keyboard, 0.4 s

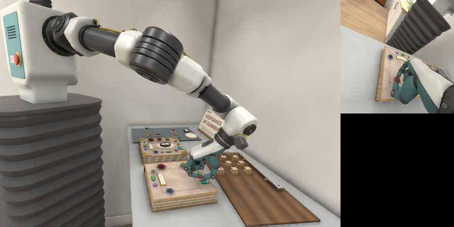R 113 330 513, 0 100 1, -99 0 17, 9, tips 18 29 107, 18 62 108, 6 45 63, -10 42 56, -22 42 51. Base. Camera 398, 1 23 97, 100 -5 0

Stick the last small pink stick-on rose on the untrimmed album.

> a1 f7 s4 q1 x9
